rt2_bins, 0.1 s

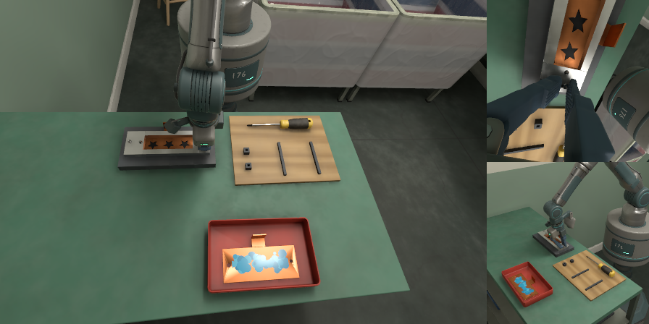R 432 -272 46, -28 11 -95, -88 37 30, 12. Base. Camera 818 -426 604, -41 33 -85, 47 88 11

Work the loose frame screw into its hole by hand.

0 129 128 128 129 128 128 237 128 128 128
